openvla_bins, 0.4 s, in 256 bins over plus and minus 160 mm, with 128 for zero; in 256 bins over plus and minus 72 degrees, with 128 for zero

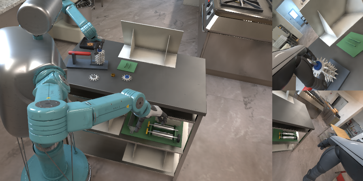R 55 143 923, -9 75 66, 88 -25 40, 96, tips 15 -12 123, 21 106 124, 4 106 125. L -238 -252 1462, -6 76 65, -23 62 -75, 34, tips 16 -14 109, 15 -81 110, 6 -44 77. Base. Camera 904, 9 -75 -66

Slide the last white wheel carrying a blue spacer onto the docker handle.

128 128 128 128 128 128 255 128 128 128 128 128 128 128 128 128 138 104 101 128 128 128 89 128 128 128 128 128 128 128 128 127 128 128 128
